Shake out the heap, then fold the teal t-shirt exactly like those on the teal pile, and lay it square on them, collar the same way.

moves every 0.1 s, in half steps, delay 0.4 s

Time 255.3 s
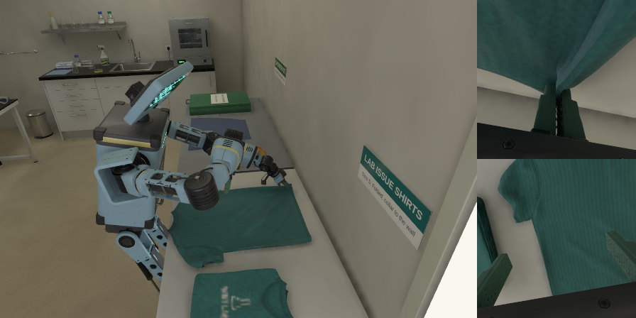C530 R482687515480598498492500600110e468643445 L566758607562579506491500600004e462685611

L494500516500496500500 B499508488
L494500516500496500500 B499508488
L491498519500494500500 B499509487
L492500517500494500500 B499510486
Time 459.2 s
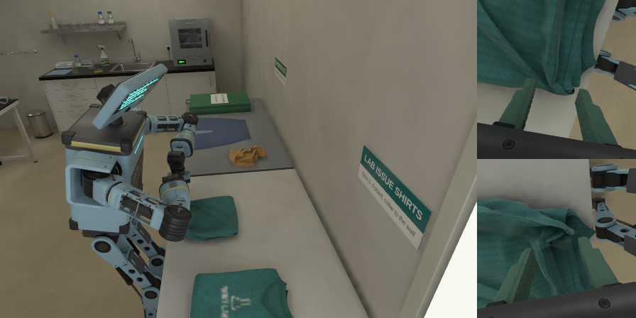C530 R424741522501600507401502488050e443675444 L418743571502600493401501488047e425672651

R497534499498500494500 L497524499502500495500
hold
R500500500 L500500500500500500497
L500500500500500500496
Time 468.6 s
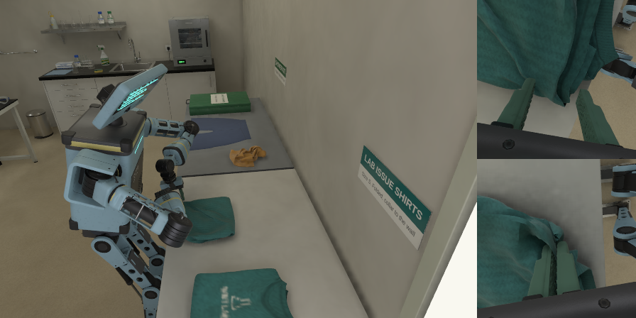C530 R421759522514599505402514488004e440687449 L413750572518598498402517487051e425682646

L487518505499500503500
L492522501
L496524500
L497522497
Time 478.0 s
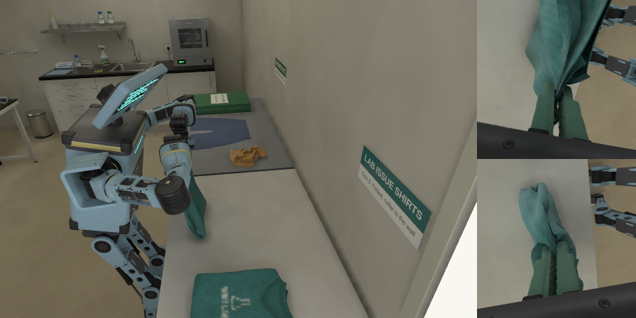C530 R433691522500600507401501488004e445645444 L429691571500600493401500488007e426644652

R491452499e494466502 L491452499
R491452499e494470502 L491452499
R493454499e495474504 L493452499
R496452500e493472505 L495452498
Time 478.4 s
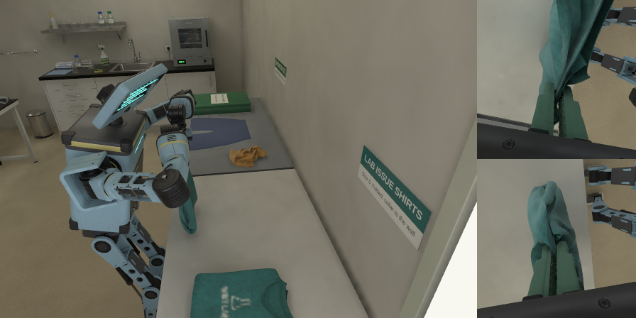C530 R432681522500600507401501488004e445639444 L428680571500600493401500488007e425637652

R496458500e495476504 L496458500
R498462501e495478504 L498462501
R498472501 L498472501
R498478501 L498476501
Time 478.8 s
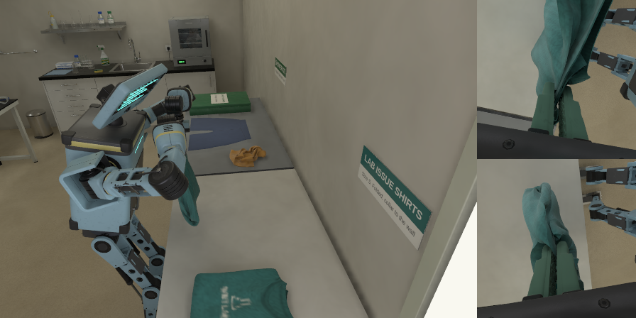C530 R430670522500600507401500488004e443632445 L426670571501600493401500488007e424631651

R499490498
L499498498
R500500500
hold
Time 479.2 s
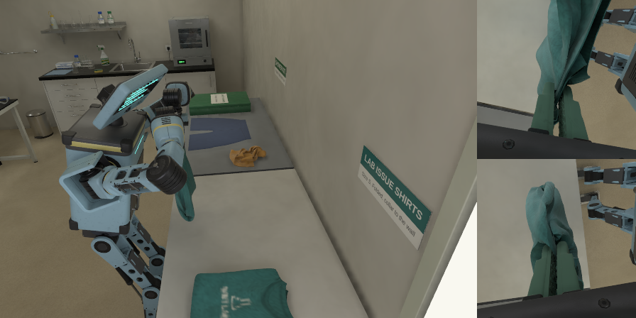C530 R430662522500600507401500488004e442627446 L426662571501600493401500488007e423627650

hold
hold
hold
hold
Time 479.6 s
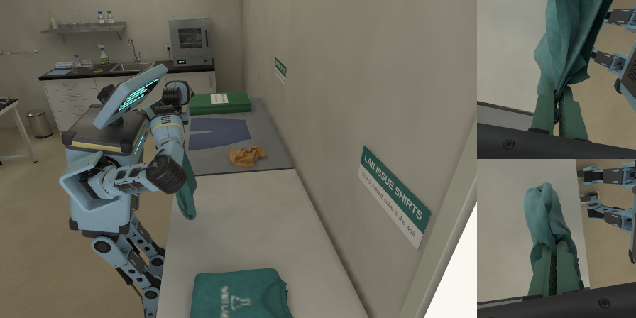C530 R429661522500600507401500488004e442627446 L426661571500600493401500488007e423626650

hold
hold
hold
hold
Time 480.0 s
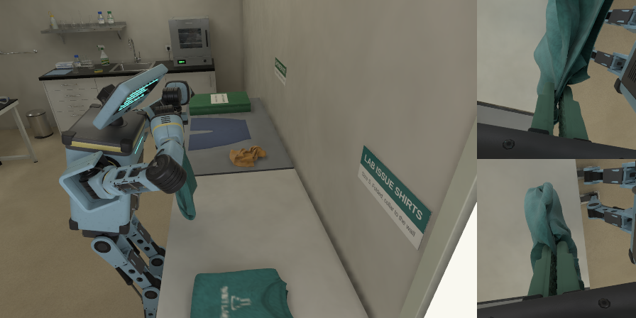C530 R429661522500600507401500488004e442627446 L425661571500600493401500488007e423626650

hold
hold
hold
hold
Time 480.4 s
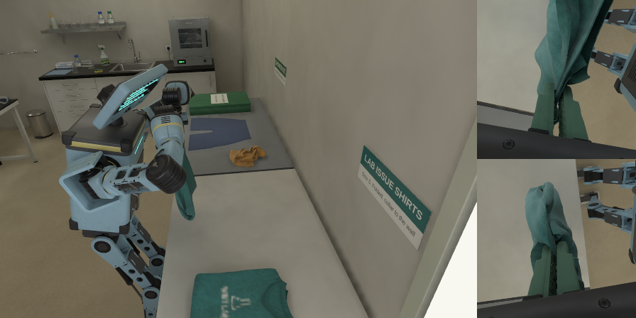C530 R429661522500600507401500488004e442627446 L425661571500600493401500488007e423626650

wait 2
B500499500
B501497500
B501494500
B501491500
B501489500
B502487500
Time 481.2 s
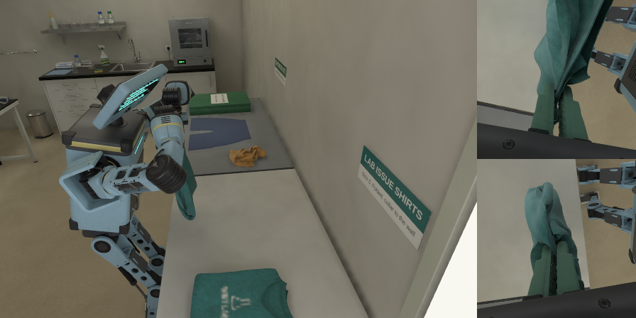C530 R429661522500600507401500488004e442627446 L426661571500600493401500488007e423626649

B502484500
B502481500
R501500497 B502479500
B503477500
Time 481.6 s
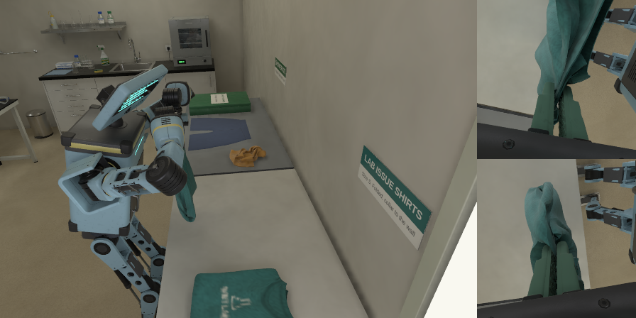C530 R430661518500600507401500488004e443627442 L426661567500600493401500488007e424626646

B503475500
B504473500
B504472501
B504470501
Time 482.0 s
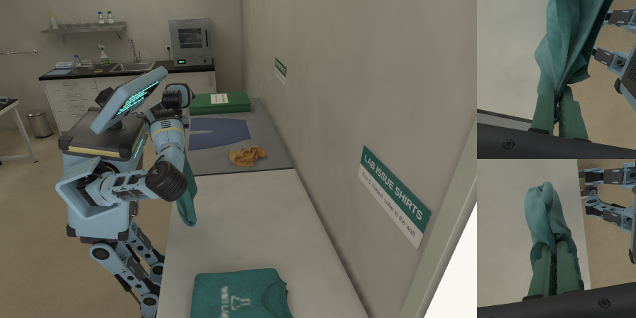C530 R432661511500600507401500488004e444627434 L428661560500600493401500488007e426626638

B504468500
B504466500
B504465500
B504464500
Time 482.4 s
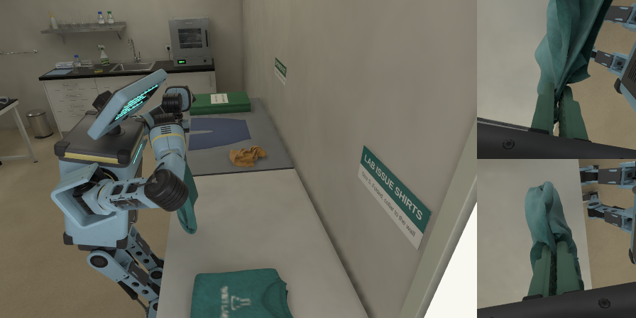C530 R434661499500600507401500488004e447627423 L430661548500600493401500488007e428626627

B504463500
B505462500
B505462500
B505461500
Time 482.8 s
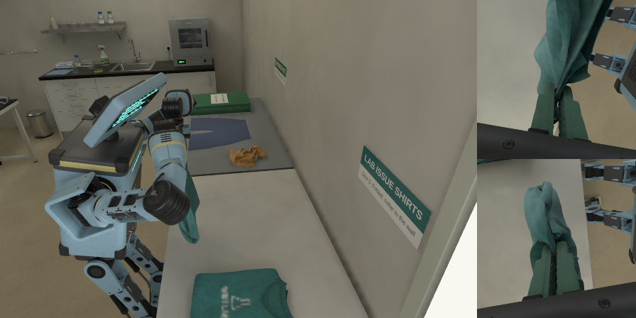C530 R437661484500600507401500488004e450627408 L433661533500600493401500488007e431626612

B505461501
B505461501
B504461500
B504461500
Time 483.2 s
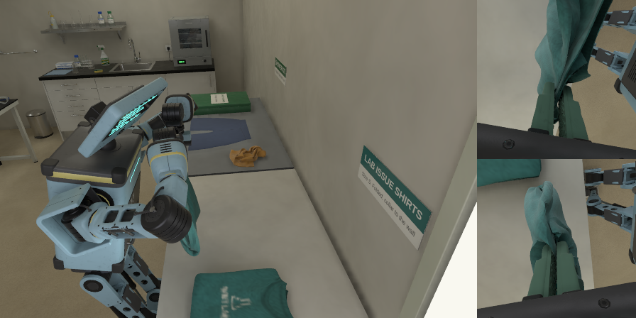C530 R441661468500600507401500488004e453627392 L437661517500600493401500488007e434626595

B505462500
B505462500
B505463500
B504464500
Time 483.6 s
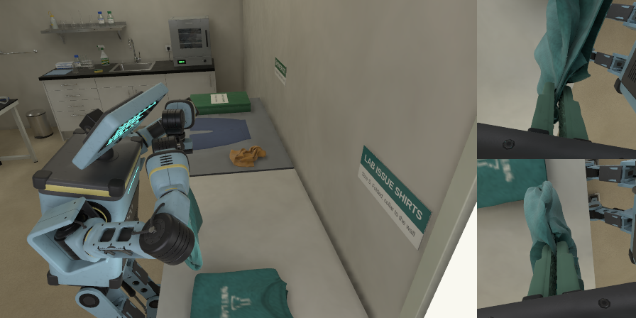C530 R444661451500600507401500488004e457627375 L440661500500600493401500488007e438626578

B504465500
B504466501
B504468501
B504469500
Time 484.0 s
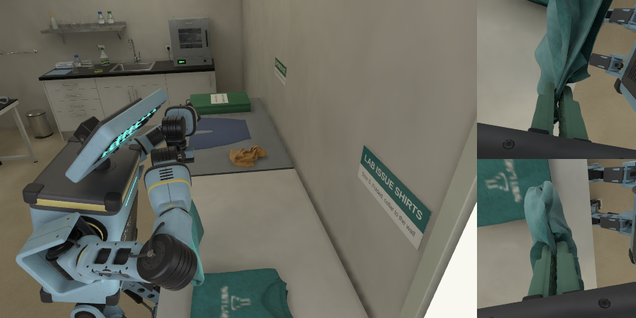C530 R448661434500600507401500488004e461627358 L444661483500600493401500488007e441626562

B504471500
B503473500
B503475500
B503477500
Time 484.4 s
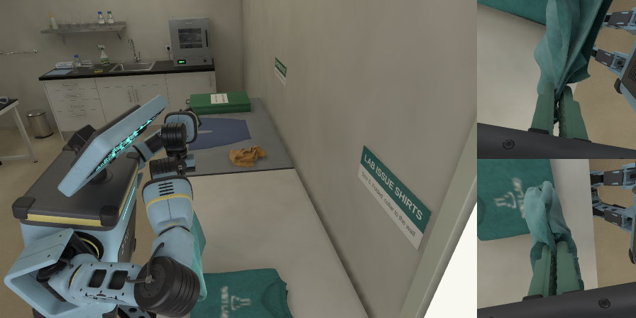C530 R451661419500600507401500488004e464627343 L447661468500600493401500488007e444626547

B502479500
B502481500
B502483500
B502486500
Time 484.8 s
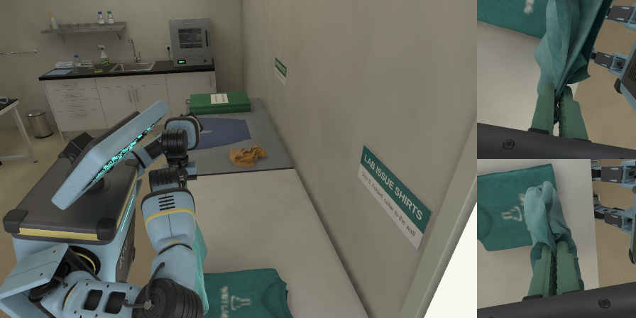C530 R453661407500600507401500488004e466627331 L449661456500600493401500488007e447626535

B502489500
B501491500
B500494500
B500497500
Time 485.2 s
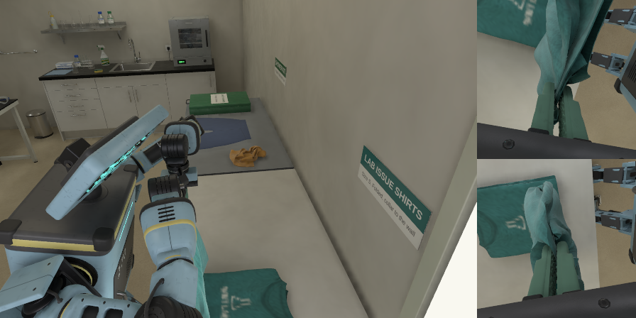C530 R455661399500600507401500488004e468627323 L451661447500600493401500488007e448626526

hold
hold
hold
hold
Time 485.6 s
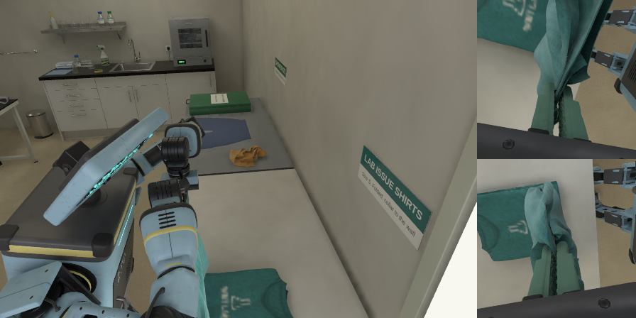C530 R456661395499600507401500488004e469627319 L452661443500600493401500488007e449626522

hold
hold
hold
hold
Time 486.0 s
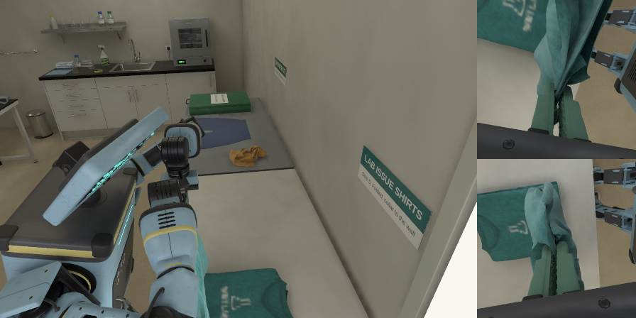C530 R456661395500600507401500488004e469627319 L452661444500600493401500488007e449626522

L500500500
hold
hold
R495502498 L493502499
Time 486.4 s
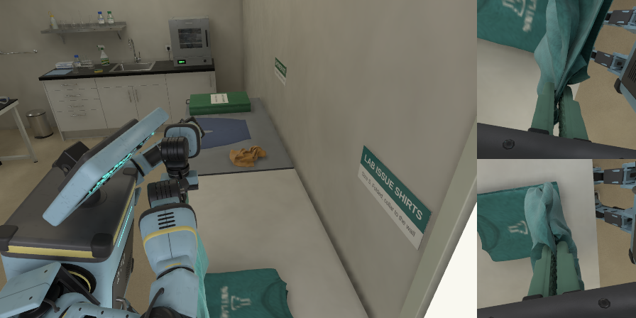C530 R456661395500600507401500488004e469627318 L452661443500600493401500488007e449626522

R488504497 L487504499
R481508497 L480508498
R477512497 L477512497
R477516497 L475516498
R481518495 L478518499
R483522496 L482522499
